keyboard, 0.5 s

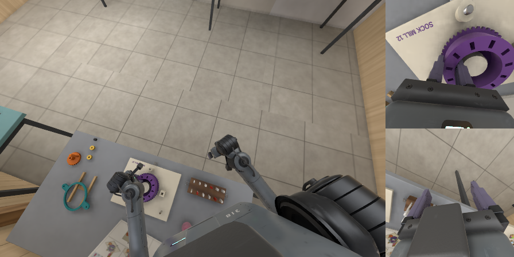R 143 732 111, 0 100 0, 92 0 40, 94. L -318 806 -35, 0 100 0, 67 0 -74, 29. Base. Head -23 71. Camera 854, 0 94 33, 100 0 0

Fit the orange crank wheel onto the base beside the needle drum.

L> r15 z4
